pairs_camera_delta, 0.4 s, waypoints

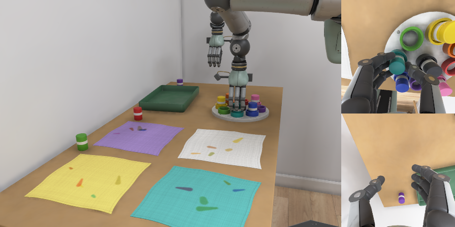R 250 -276 1639, 4 94 33, -44 31 -84, 61, tips 0 -40 145, 23 39 147, 0 38 147, -23 38 147. L 274 -36 1248, 3 95 32, 28 -32 91, 31, tips 0 23 145, 23 -15 145, 0 -26 147, -23 -16 146. Base. Camera 443, -4 -94 -33

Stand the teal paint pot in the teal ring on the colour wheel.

R: position x=+0 y=+0 z=+0 grip=+1 thumb thumb_x=+0 thumb_y=+0 thumb_z=+0 index index_x=+0 index_y=+1 index_z=+0 middle middle_x=+0 middle_y=+0 middle_z=+0 ring ring_x=+0 ring_y=+0 ring_z=+0 | L: position x=+0 y=+0 z=-1 grip=+1 thumb thumb_x=+0 thumb_y=+1 thumb_z=+0 index index_x=+0 index_y=+0 index_z=+0 middle middle_x=+0 middle_y=-1 middle_z=+0 ring ring_x=+0 ring_y=+0 ring_z=+0
